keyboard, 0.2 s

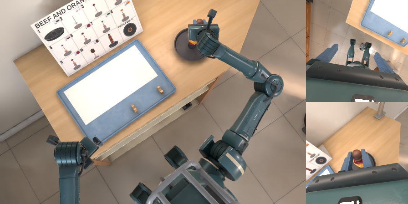R 189 1076 578, -2 66 75, 100 0 2, 26. L -218 986 44, 0 100 0, 69 0 73, 110. Base. Camera 2153, 0 97 23, 100 0 0

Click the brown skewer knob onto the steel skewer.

R> f5 x9
